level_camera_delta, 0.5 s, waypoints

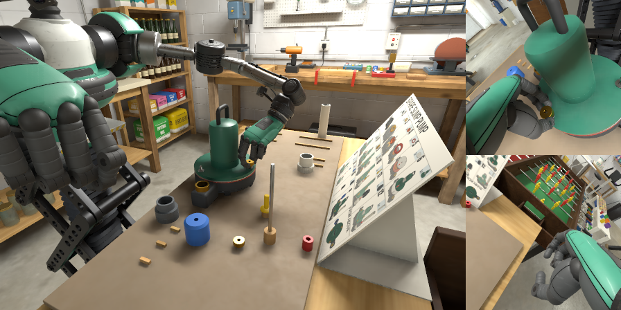R -146 129 203, 0 100 1, 94 0 -34, 14, tips 18 26 107, 17 68 108, 7 43 74, -10 41 66, -22 39 60. L 39 341 666, -16 99 7, 78 8 62, 16, tips 16 -30 125, 24 -60 126, 6 -61 125, -10 -40 62, -21 -39 56. Base. Camera 1254, -1 43 90, 100 3 0

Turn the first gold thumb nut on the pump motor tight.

R500501499500500500501t500500500i500500500m500500499r500500500l500500500 L500499499500446500507t499503500i500499500m500499500r500500503l500500503 B500500500
